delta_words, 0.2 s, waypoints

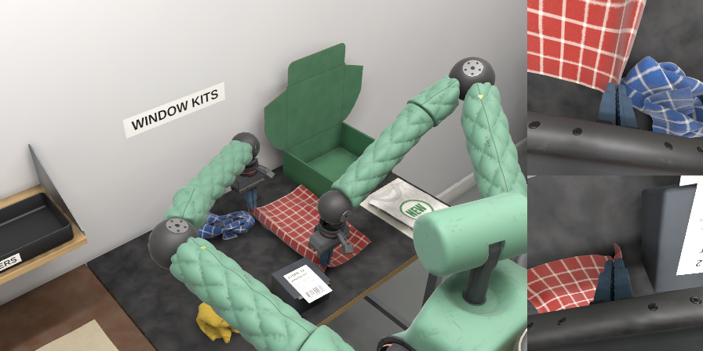R 155 1170 1182, -7 99 8, -77 0 -63, 2. L -55 1170 1435, 7 99 -9, -77 0 -64, 2. Base. Camera 1223, -1 59 81, 100 2 0

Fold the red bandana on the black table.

R left 7 down 15 near 6 tipaway 0 close 2 L left 7 down 16 near 6 tipaway 0 open 3 B500500500
